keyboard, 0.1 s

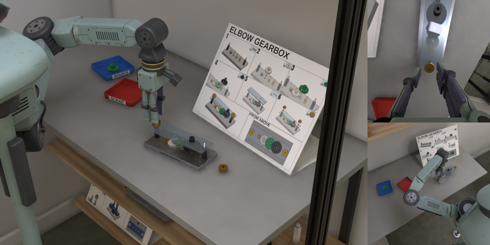R -95 880 1379, 0 100 0, -50 0 -86, 36. Base. Camera 981, -1 55 83, 100 2 0

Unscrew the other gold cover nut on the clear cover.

> d1 f5 e4
